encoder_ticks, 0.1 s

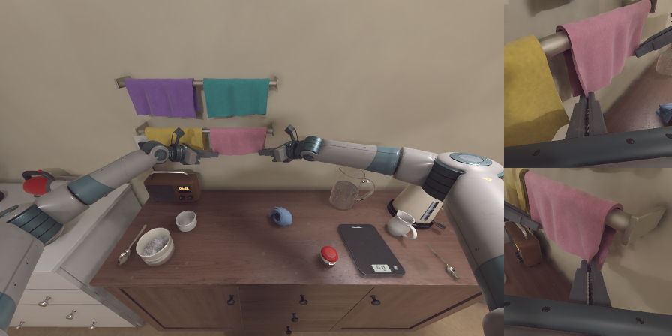R joints 89 36 -97 91 58 -21 35, 827 -47 409, 66 62 -43, 69 -73 0, 4. L joints 68 46 -64 91 79 -34 -5, 823 173 401, 66 -62 -42, -68 -73 0, 3. Torso joints 751. Base. Head 0 35. Camera 145 1 801, 82 0 -58, 0 -100 0
3064,2457,947,3087,2707,1805,2444,4,2818,2567,1321,3082,2945,1656,1994,3,751,0,0,2048,2048,2445

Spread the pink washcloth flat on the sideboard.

3089,2468,941,3119,2744,1778,2448,4,2839,2580,1321,3112,2945,1614,2038,4,751,0,0,2048,2047,2445
